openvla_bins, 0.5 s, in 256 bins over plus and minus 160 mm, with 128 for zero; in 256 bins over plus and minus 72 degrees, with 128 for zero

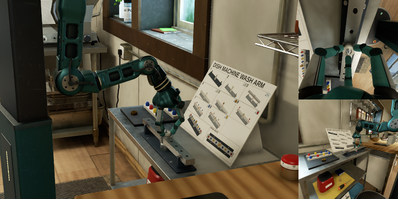R 59 108 1495, -1 96 29, -100 -1 2, 30, tips 0 -22 152, 21 12 152, -20 11 152. Base. Camera 621, 1 -96 -29

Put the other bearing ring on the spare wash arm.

119 101 149 128 128 128 62 128 124 129 132 131 130 124 130 129 128 128 128
